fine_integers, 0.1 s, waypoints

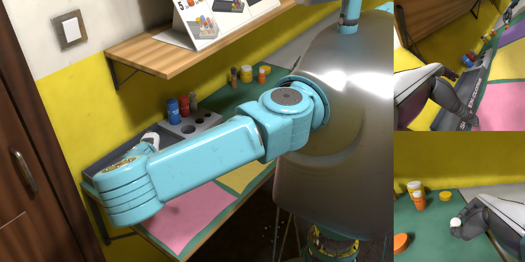R 454 -550 23, 37 46 -81, 78 -63 1, 11, tips 15 29 124, 16 65 125, 7 45 63. L 460 244 117, 27 -26 -93, -68 63 -37, 96, tips 15 12 123, 21 -106 124, 4 -106 125. Base. Camera -217 738 813, 57 -57 -60, -75 -66 -9
45404,-54999,2251,-24889,-11957,-8154,1128,1540,2865,12418,1558,6479,12509,678,4506,6262,45953,24413,11710,-11732,27011,-5245,9600,1518,1195,12311,2121,-10565,12424,411,-10618,12530,0,0,0

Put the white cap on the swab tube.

45728,-52942,6041,-24898,-11910,-8209,0,1610,3752,12173,1677,5580,12279,675,4458,6335,45933,24428,11730,-11827,26958,-5256,9600,1517,1195,12311,2121,-10563,12425,411,-10616,12531,21,-14,3
